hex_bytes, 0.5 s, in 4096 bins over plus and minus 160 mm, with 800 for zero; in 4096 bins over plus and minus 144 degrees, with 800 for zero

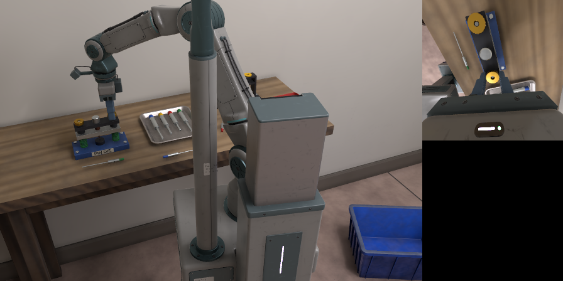R -328 685 1191, 1 100 0, -19 0 98, 29. Base. Camera 808, -1 56 83, 100 1 0

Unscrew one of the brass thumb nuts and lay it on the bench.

8007FF7F1803804478FFF800800800
